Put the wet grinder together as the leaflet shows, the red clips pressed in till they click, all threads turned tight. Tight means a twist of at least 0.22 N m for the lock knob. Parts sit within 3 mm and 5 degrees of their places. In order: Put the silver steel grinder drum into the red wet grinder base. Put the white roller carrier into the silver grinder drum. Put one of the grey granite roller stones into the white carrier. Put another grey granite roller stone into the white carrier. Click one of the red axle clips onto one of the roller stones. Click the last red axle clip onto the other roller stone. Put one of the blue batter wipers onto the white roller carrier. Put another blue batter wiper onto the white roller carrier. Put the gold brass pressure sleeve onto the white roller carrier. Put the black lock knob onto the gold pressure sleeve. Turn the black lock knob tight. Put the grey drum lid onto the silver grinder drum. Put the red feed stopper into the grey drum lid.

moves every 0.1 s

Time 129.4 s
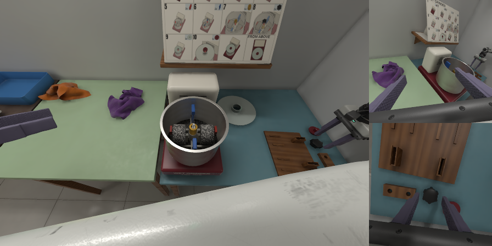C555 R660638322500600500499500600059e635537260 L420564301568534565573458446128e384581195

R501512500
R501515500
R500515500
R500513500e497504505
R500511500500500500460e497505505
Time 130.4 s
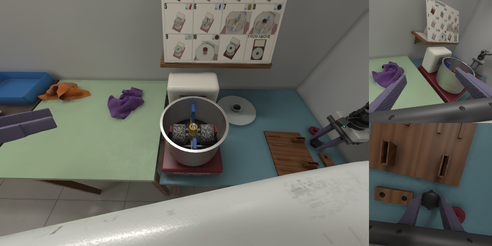C555 R660647322500600501499499600043e634538264 L420564301568534565573458446128e384581195

R501499500500500500490
R502493497500501500490
R505486494500503500490
R512485487500507500500
R517487482500510500500
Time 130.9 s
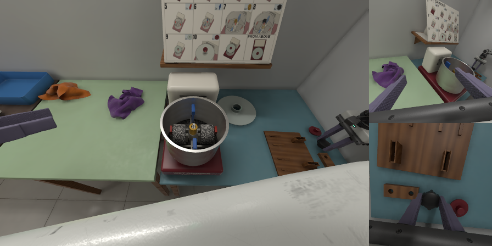C555 R663642319500600501505499600043e635537260 L420564301568534565573458446128e384581195

R519488479500511500500
R518488479499510501500
R515486478499504500500
R507483479500496500500
R479480488500490500500
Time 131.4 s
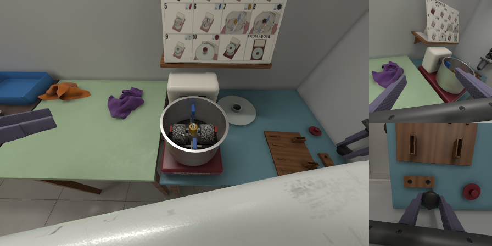C555 R670633307500600501513500599043e637536247 L420564301568534565573458446128e384581195

R452477499500487500500e501500468
R439476504500486500500e501500475
R437476504500486501500e500499484
R437477503499486501500e500499492
R437477504499486501500e500500499
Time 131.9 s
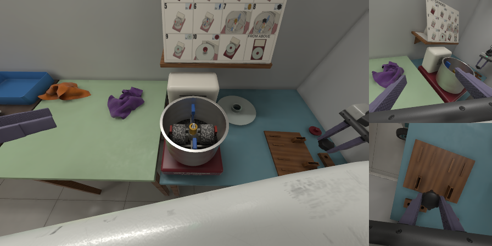C555 R637620309501600501486499599043e638535235 L420564301568534565573458446128e384581195

R436477505499486501500e501500505
R436477505500486501500e501500512
R436477504499486501500e501500517
R436477504499485501500e500500525
R437477504499485501500e499500533
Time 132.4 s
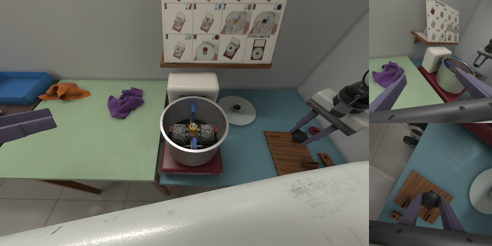C555 R603607311501600501460499592043e638535242 L420564301568534565573458446128e384581195

R437477504499486501500
R437477504500486501500
R437476504500486501500
R438476504500486501500
R438477504500486501500
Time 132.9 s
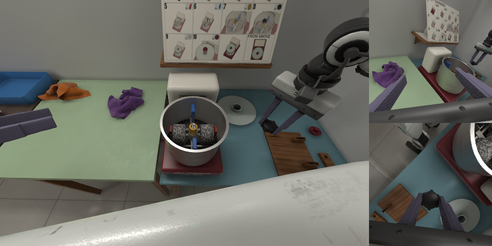C555 R569594313500600501437499578043e633533268 L420564301568534565573458446128e384581195

R438477504500486501500e469487557
R438477504499486501500e463482555
R438476504500486501500
R438477504500486501500
R438477504500486501500
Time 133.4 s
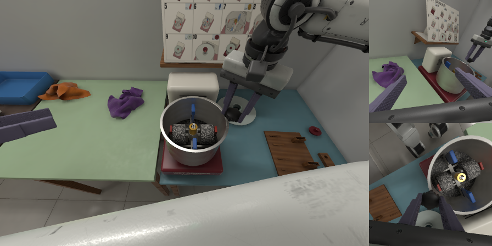C555 R534581316500600500419500558043e610524298 L420564301568534565573458446128e384581195

R439478504500486500500
R441484504501486501500
R448495503500486501500e451492520
R467520502500488501500e472505512
R486541502501491501500e492517506
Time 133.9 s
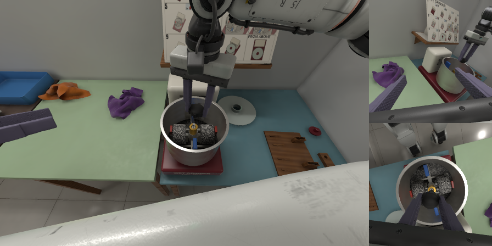C555 R509582317500600500407500536043e584520313 L420564301568534565573458446128e384581195

R497540501501495501500
R500527500500498501500
R501513500
R501504500
hold
hold
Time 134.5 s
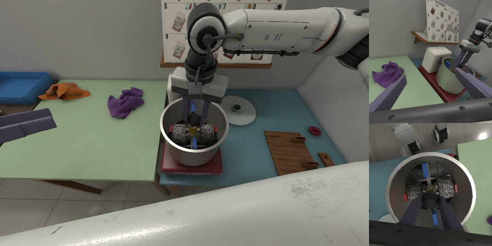C555 R509591317499600501406499533043e584526313 L420564301568534565573458446128e384581195

R500503501
R499507501
R499508500
R500507500
R501507500
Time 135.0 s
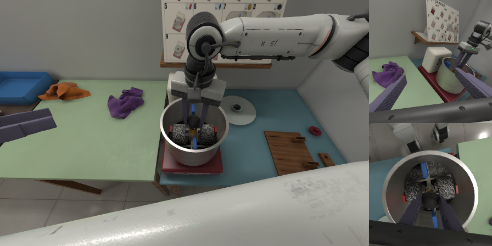C555 R509595318499600501406499533043e584528314 L420564301568534565573458446128e384581195

R500507500
R500507500
R500506500
R500504500
hold
hold
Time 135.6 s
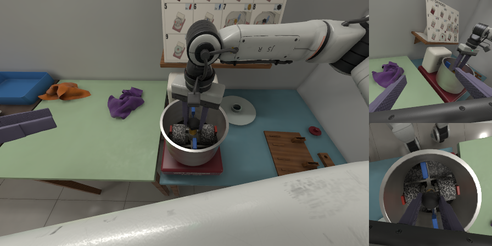C555 R509597318499600500406499533043e584529314 L420564301568534565573458446128e384581195

R500503500500523500500
R500503500500546500500
R500503500500554500500
R500503500500554500500e499497500
R500503500500555500500
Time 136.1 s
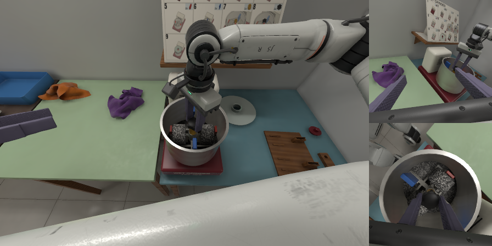C555 R508597318500600501453499588043e584529314 L420564301568534565573458446128e384581195

R500503500500555500500
R500503500500555500500
R500503500500555500500
R500503500500555500500
R500503500500555500500e499496500
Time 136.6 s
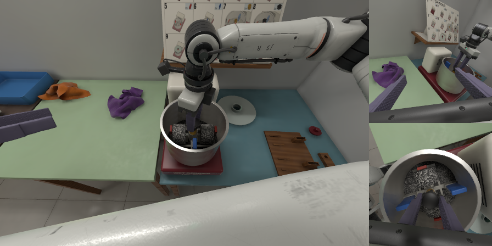C555 R508597318500600501543499590043e583528314 L420564301568534565573458446128e384581195

R500503500500555500500
R500503500500555500500
R500503500500555500500
R500503499500555500500
R500503499500555500500e498497500
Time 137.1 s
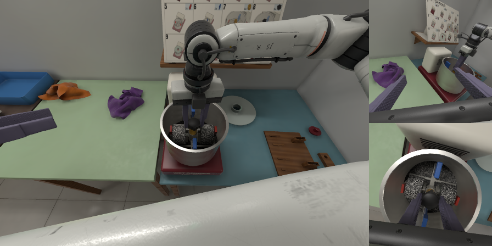C555 R509598318501600500600499498043e583527314 L420564301568534565573458446128e384581195

R500503499500555500500
R500503499500555500500
R500503500500555500500
R499503500500555500500
R499503500500551500514e498496500
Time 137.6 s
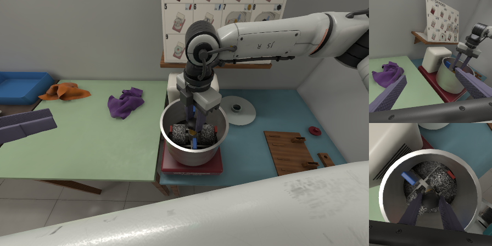C555 R509598318501600500550499413043e583526314 L420564301568534565573458446128e384581195

R499503500500532500500
R499503500500512500500
hold
R500500500500496500500
R501499500500476500500
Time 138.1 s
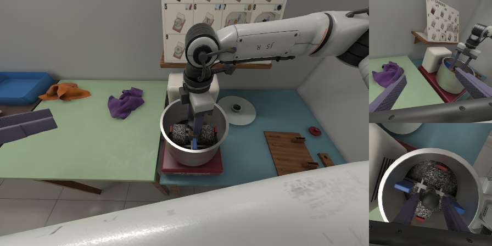C555 R509599318500600499525499403057e583525314 L420564301568534565573458446128e384581195

R500500500500454500500
R500500500500445500500
R500500500500443500500
R500500500500443500500
R500500500500443500500e499500500
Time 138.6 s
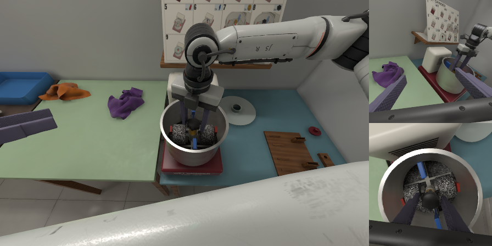C555 R509599318501600500595499468057e583527314 L420564301568534565573458446128e384581195

R500500500500443500500
R499500500500442500500
R499500500500442500500
R500500500500443500500
R501500500500443500500e503499499
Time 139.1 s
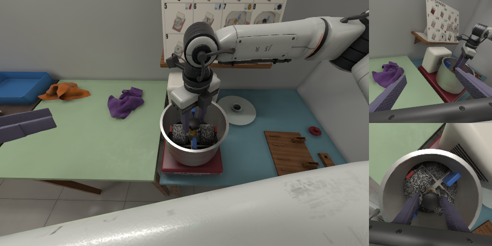C555 R508598318501600501579499561057e583528314 L420564301568534565573458446128e384581195

R500500500500443500500
R500500500499443500500
R500500500499443500500
R500500500500443500500
R500500500500443500500
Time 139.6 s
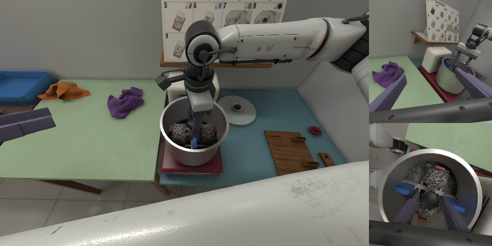C555 R508598318500600501472499596057e583529314 L420563301568534565573458446128e384581195

R500500500500443500500e500500500
R500500500500443500500
R500501499500443500500
R500501500499443500500
R500500500499442500500
